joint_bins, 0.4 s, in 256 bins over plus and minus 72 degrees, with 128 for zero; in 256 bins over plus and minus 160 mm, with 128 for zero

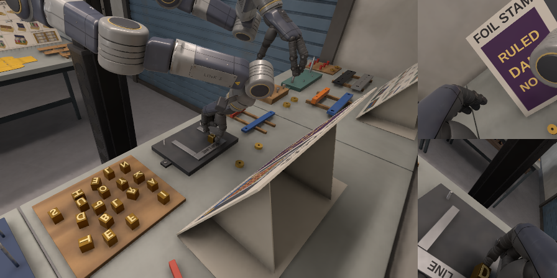R joints -11 78 -96 31 114 -104 -136, 461 31 889, 1 0 -100, -100 0 -1, 10, tips 16 30 124, 15 65 125, 7 45 63, -10 42 56, -22 42 51. L joints 40 73 -57 100 48 -98 40, 543 189 1089, 0 0 -100, -100 0 0, 96, tips 15 12 123, 21 -106 124, 4 -106 125, -13 -107 122, -28 -104 102. Torso joints 605. Base. Camera 826 -433 1305, -51 63 -59, 75 66 5

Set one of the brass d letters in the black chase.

129 130 129 131 128 127 130 33 128 127 128 128 128 128 128 128 128 128 128 128 128 128 128 128 128 128 128 128 128 128 255 128 128 128 128 128 128 128 128 128 128 128 128 128 128 128 128 128 128 128
